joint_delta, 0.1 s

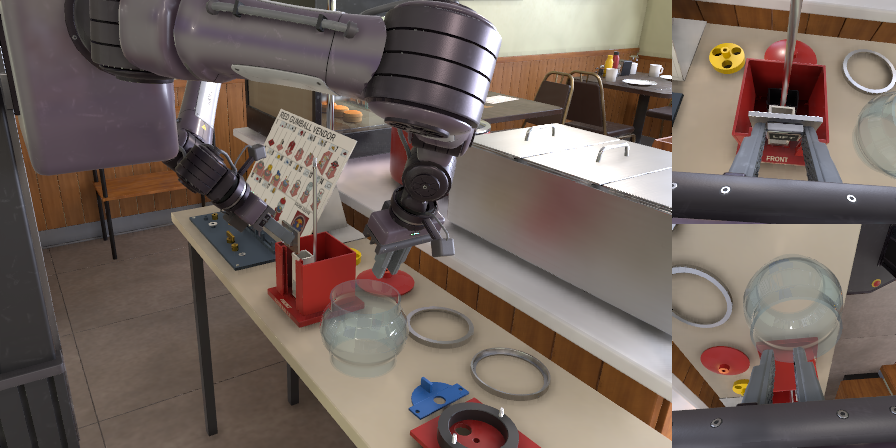R joints 84 60 -108 109 -51 7 46, 428 -170 191, 0 42 -91, -100 0 0, 18. L joints 73 27 -141 127 42 -89 -88, 354 70 175, 70 1 -71, 1 -100 0, 35. Torso joints 877. Base. Camera -65 -845 618, 47 79 -39, 86 -50 1

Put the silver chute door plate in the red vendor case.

L500499498498500501502465 B500500500
